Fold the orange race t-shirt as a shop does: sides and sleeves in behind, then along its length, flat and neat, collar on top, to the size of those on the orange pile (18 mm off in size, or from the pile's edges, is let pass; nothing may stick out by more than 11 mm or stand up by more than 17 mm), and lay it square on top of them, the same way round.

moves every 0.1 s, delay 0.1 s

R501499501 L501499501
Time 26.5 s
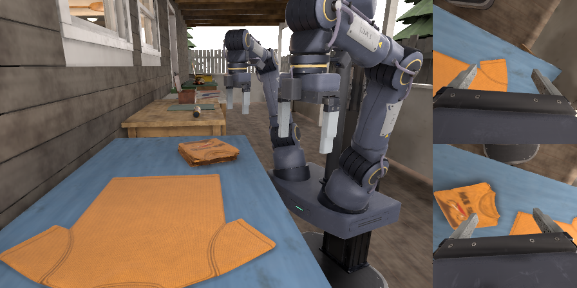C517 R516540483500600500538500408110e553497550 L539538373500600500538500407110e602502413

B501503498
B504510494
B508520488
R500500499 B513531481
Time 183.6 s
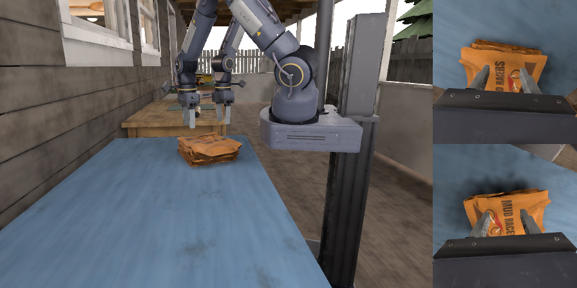C517 R505558523500600500542500409060e535432550 L471558507499600500458499591060e503441465

hold
R501499500
hold
R501506499500500500494 L502507500500500500495
R501519498 L502520499
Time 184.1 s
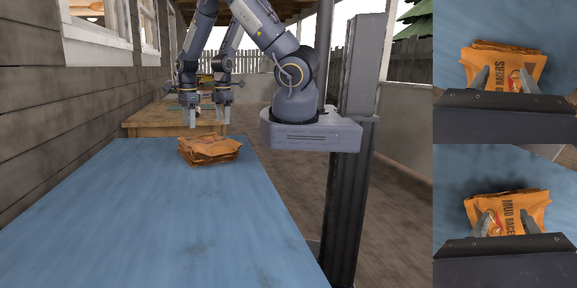C517 R505558523500600500542500409060e535433549 L471558507499600500458499591060e503441465

R501528498500500500490 L503528498500500499490
R502530498 L503529497e489515514
R502526498500500501488 L503525498e491513514
R502521498 L503521499500500501500e492512511
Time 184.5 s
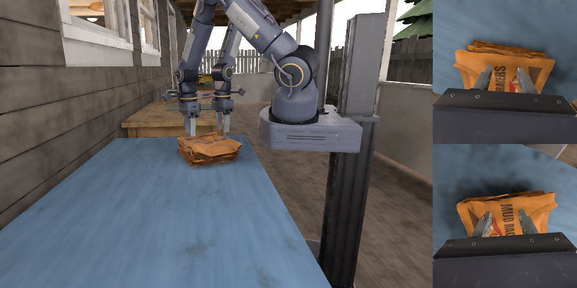C517 R505569522500600500542500409048e527439542 L472569506501600500458500591050e498447470

R501517499 L502518500
R501514500 L501514500
R501511500 L501511500
R501510500 L502510500500500500497
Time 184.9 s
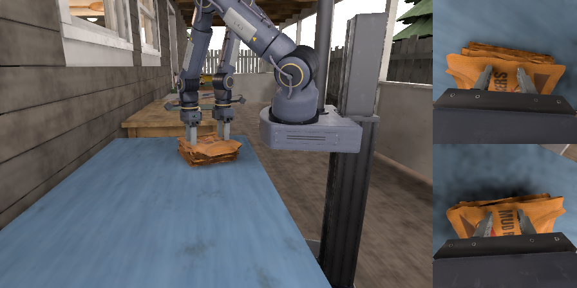C517 R505576521500600500542500409048e523444538 L472576506500600500458500591050e496451473

R501508500 L501508500
R501506500 L501505501
R501503500 L501503501
hold
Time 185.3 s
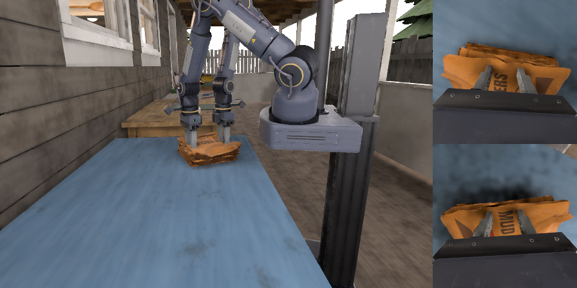C517 R505579521500600500542500409048e522445537 L472579506500600500457500591047e495452474

hold
R500502501 L500502501
R499502502 L499502502
R498501503 L498502504
R498501504 L498501504
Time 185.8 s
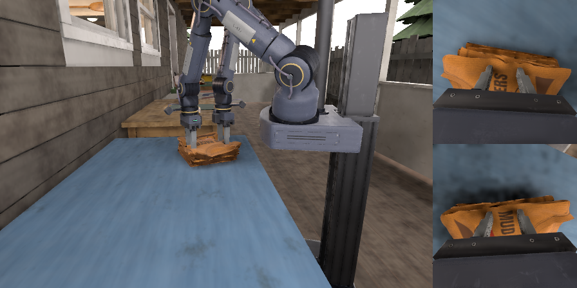C517 R505579522500600500542500409048e521445538 L472579506500600500457500590047e495453474

R498502504 L498501504
R498501503
hold
hold
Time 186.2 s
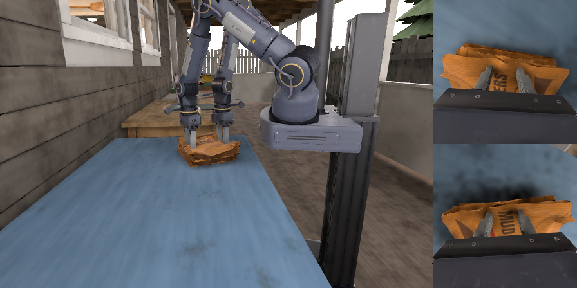C517 R504579522500600499542500409048e521446539 L471579507501600499457501591047e494453474

hold
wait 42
R500497501 L500497502
R500492501 L500492502
R500489501 L500489502
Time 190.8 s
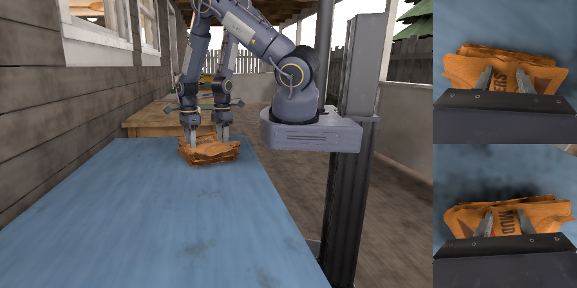C517 R504578522500600500542500409048e522445540 L471578507500600500457500591047e495452474

R501487500501500500497 L501487501501500500497
R501487498 L501487499502500497496
R501487495501500500496 L500488497503500493500
R499487492 L498488495505500491500
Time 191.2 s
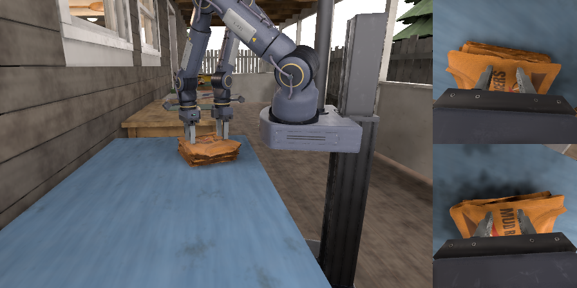C517 R504572521500600501542501409048e525441541 L471572507506600503458500591043e495450468

R498486488501500501500 L496488494506500490500
R496486483501500501500 L496489492506500489500
R495488479501500501500 L495490490506500488495
R492489475502500501500 L493491488506500488500
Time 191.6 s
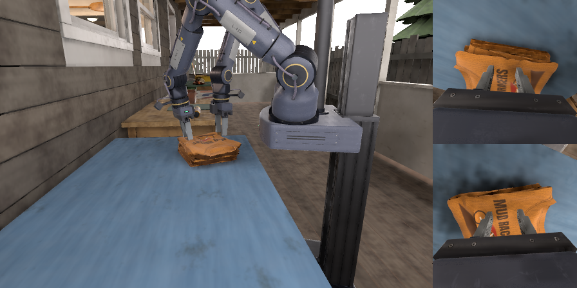C517 R501567514499600502542503409044e529439538 L468568503522597511457499591038e490453456

R490491472 L492493486506500488497
R488492468501500501495 L492495485506500487500
R487495468501500500493 L492497484506500487500
R486498468502500500500 L492500484506500487500
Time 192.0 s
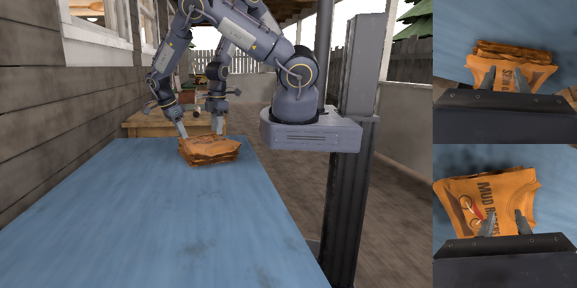C517 R496564503498600504542505409037e529440531 L465566498537591518458500591035e486461447

R484500467501500501500 L492503484506500487495
R483502468501500501500 L493506485506500488500
R483504471501500501496 L495508486506500489497
R484507474501500501500 L496510486506500489500
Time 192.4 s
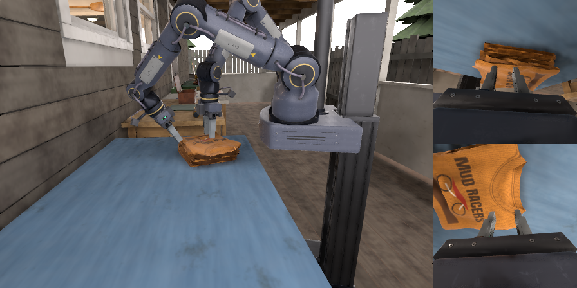C517 R489565490497600507542507409033e526446522 L461568491552581525458500591027e481471441

R484509476501499501500 L497511488506500489500
R485511480 L499513491505500490500
R486511484501500501500 L500513493504500491500
R492507492 L501508496
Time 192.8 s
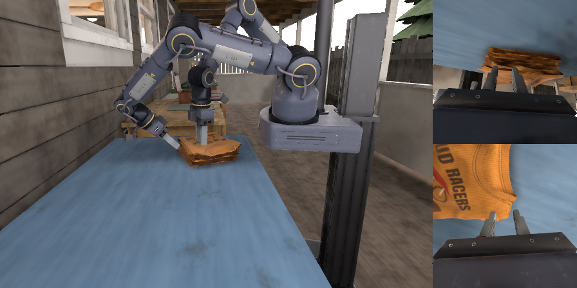C517 R481570481497600509542509410033e522454516 L460574486565570531457500590027e477484439

L501503499
L502499500500500500500
R501499501
hold
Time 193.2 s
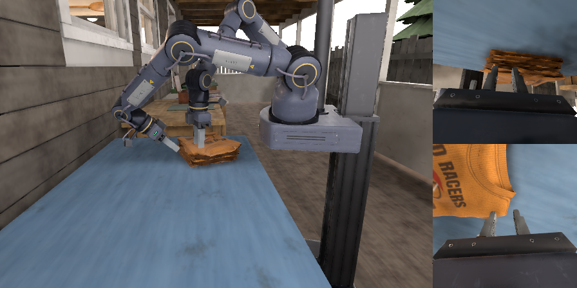C517 R481570481496600509542509410033e522455515 L460574486565569531458500591027e477485439

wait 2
L501500502
R502499502
hold
R501499501
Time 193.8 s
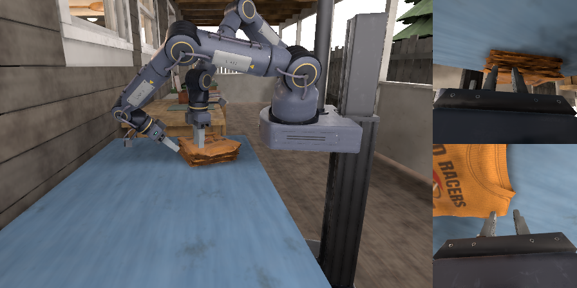C517 R481570481496600509542509410033e522455515 L460574486565569531457500591027e477486439

hold
hold
R502507500500500501497
R502515499501500501500
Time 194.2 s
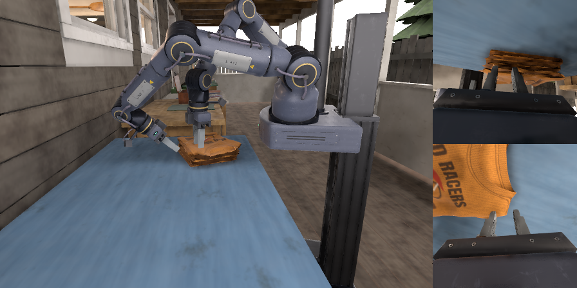C517 R481571481496600509542509410033e522456515 L460574486565569531457500591027e477486439

R502517499502500501500
R502514499502500501500
R502512500
R501510501501500501500 L501499501
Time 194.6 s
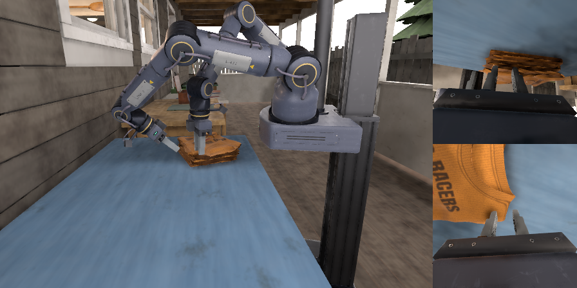C517 R482578480495599511542512410030e521460511 L460574486565569531457500591027e477486439

R500508501
R501506500
hold
hold
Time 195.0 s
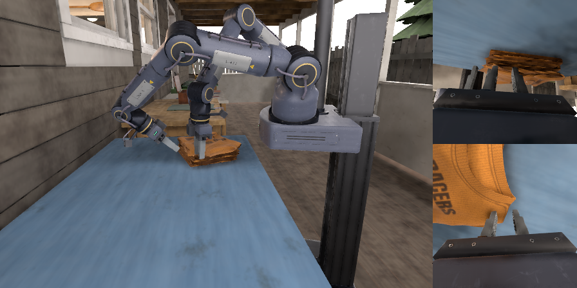C517 R482580480494599512542513410030e521462509 L460574486565569531457500591027e477486439

R501501501500500500493
hold
hold
hold
hold
